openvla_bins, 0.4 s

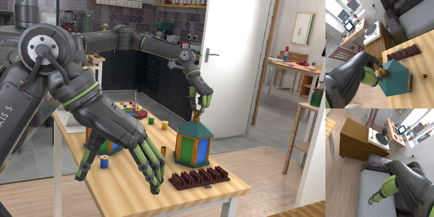R -72 110 495, -11 95 29, 99 9 7, 96, tips 15 -12 123, 21 106 124, 4 106 125, -13 107 122, -28 104 102. L 136 9 1216, -10 96 28, -69 -27 67, 10, tips 8 -30 124, 21 -65 125, 7 -45 70, -10 -42 62, -22 -41 56. Base. Camera 1356, 10 -95 -29

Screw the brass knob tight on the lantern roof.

128 128 128 128 128 128 255 128 128 128 128 128 128 128 128 128 128 128 128 128 128 128 128 128 128 128 128 128 0 123 130 130 133 126 130 128 128 128 128 128 128 128 128 128 128 128 128
